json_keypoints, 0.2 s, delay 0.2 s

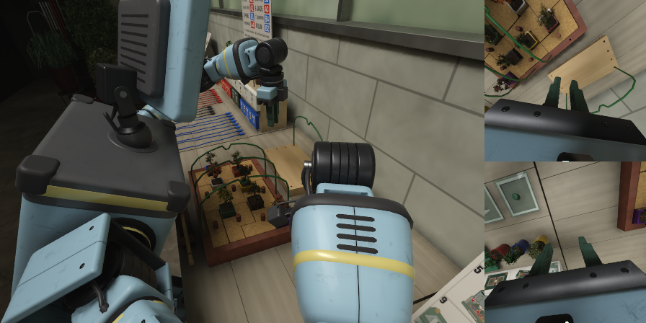R 413 -299 191, 0 0 -100, 2 100 0, 51. L 520 173 246, 1 0 -100, 78 63 1, 19. Base. Camera 224 -518 601, 21 80 -56, 95 -30 -8
{"right": {"points": [412.6, -298.5, 311.2, 412.2, -334.3, 191.3, 413.4, -263.6, 191.1]}, "left": {"points": [519.0, 172.9, 365.7, 535.6, 185.0, 245.9, 505.3, 160.4, 245.5]}, "base": [0.0, 0.0, 0.000]}

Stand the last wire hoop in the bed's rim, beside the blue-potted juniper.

{"right": {"points": [412.7, -298.6, 311.4, 412.4, -334.3, 191.5, 413.5, -263.6, 191.4]}, "left": {"points": [610.7, 188.4, 365.1, 634.6, 191.7, 245.9, 596.3, 184.1, 244.4]}, "base": [-0.1, 0.0, 0.000]}
